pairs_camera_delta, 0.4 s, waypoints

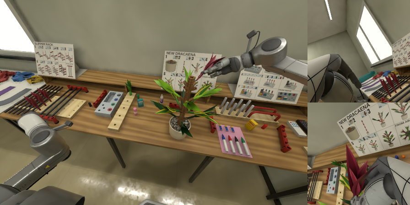R 241 -142 549, -93 36 9, 4 -13 99, 0, tips 17 40 134, 18 61 135, 7 49 68, -11 47 60. L -554 89 565, -55 17 82, 63 73 27, 14, tips 15 -29 134, 17 -72 135, 7 -47 80, -11 -44 71. Base. Camera 713, 0 -73 -69

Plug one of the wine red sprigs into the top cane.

R: position x=-7 y=+10 z=+2 rotation rx=-0.1 ry=-0.3 rz=-0.3 thumb thumb_x=+1 thumb_y=+10 thumb_z=-4 index index_x=+1 index_y=-11 index_z=-4 middle middle_x=+0 middle_y=-1 middle_z=+0 ring ring_x=+0 ring_y=-1 ring_z=+0 | L: position x=+0 y=+0 z=+0 grip=-1 thumb thumb_x=+0 thumb_y=+0 thumb_z=+0 index index_x=+0 index_y=+0 index_z=+0 middle middle_x=+0 middle_y=+0 middle_z=+0 ring ring_x=+0 ring_y=+1 ring_z=+0 | base forward=+0 left=+0 turn_left=+0.0
